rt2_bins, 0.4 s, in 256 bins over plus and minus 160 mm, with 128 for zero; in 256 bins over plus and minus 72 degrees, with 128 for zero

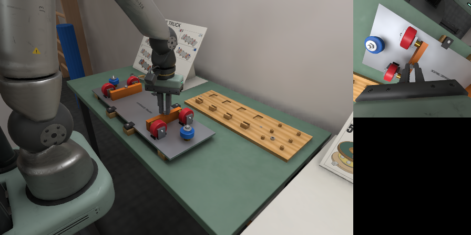R 380 34 53, 0 0 -100, -58 81 0, 12. Base. Camera 27 -465 423, 53 65 -55, 78 -62 1

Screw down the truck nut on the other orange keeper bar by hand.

0 128 128 128 128 128 129 204 128 128 128
